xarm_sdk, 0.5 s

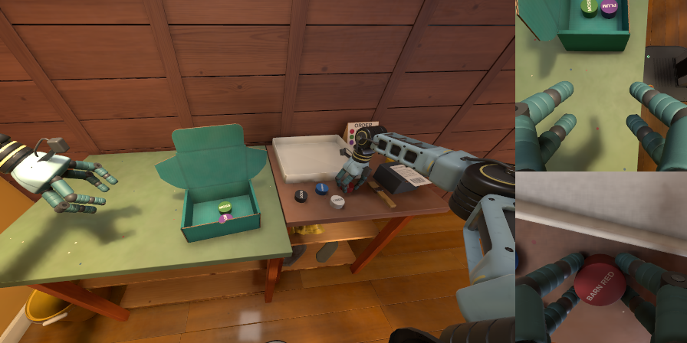R 537 -483 18, 0 0 -100, 12 -99 0, 28, tips 19 -23 131, 19 21 131, -19 25 131, -19 -26 131. L 499 290 198, 0 -58 -82, -100 0 0, 51, tips 19 34 131, 19 -34 131, -19 -34 131, -19 34 131. Base. Head -13 40. Camera 137 -19 509, 74 -17 -65, -22 -97 0
right.set_servo_cartesian([537.5, -482.9, 18.3, -179.9, -0.1, 6.8])
right.set_gripper_position(213)
right.move_thumb(18.8, -23.2, 131.3)
right.move_index(18.6, 21.0, 131.5)
right.move_middle(-18.6, 24.8, 131.2)
right.move_ring(-18.6, -26.2, 131.1)
left.set_servo_cartesian([498.7, 290.3, 197.8, 179.8, -35.1, -89.7])
left.set_gripper_position(392)
left.move_thumb(18.6, 34.2, 131.2)
left.move_index(18.6, -33.5, 131.3)
left.move_middle(-18.6, -33.5, 131.3)
left.move_ring(-18.6, 34.2, 131.1)
base.move(0.0, 0.0, 0.0)
head.move(-12.8, 40.1)

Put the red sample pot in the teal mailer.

right.set_servo_cartesian([534.4, -458.8, 77.3, -179.9, -0.1, 10.7])
right.set_gripper_position(75)
right.move_thumb(18.8, -16.5, 129.1)
right.move_index(18.6, 10.1, 127.9)
right.move_middle(-18.6, 11.4, 128.1)
right.move_ring(-18.6, -11.3, 127.4)
left.set_gripper_position(393)
left.move_thumb(18.6, 34.1, 131.4)
left.move_index(18.6, -34.2, 131.5)
left.move_middle(-18.6, -34.2, 131.5)
left.move_ring(-18.6, 34.1, 131.5)
base.move(0.0, -0.1, 0.0)
